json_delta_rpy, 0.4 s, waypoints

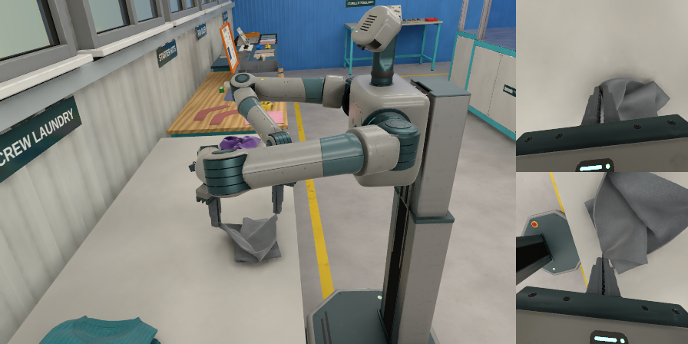R 384 -19 902, 6 1 -100, 93 -37 5, 2. L 600 49 902, 5 -4 -100, -44 -90 2, 7. Base. Camera 361 1100 1632, 7 -89 -46, -100 -4 -6

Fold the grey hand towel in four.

{"right": {"position": {"x": 2.6, "y": 0.4, "z": 58.0}, "rotation": {"roll": 1.6, "pitch": 0.6, "yaw": -16.4}, "grip": 0.00}, "left": {"position": {"x": 38.1, "y": -13.2, "z": 57.3}, "rotation": {"roll": -1.2, "pitch": -2.3, "yaw": 6.3}, "grip": 0.06}, "base": {"forward": 0.1, "left": 0.0, "turn_left": 0.0}}
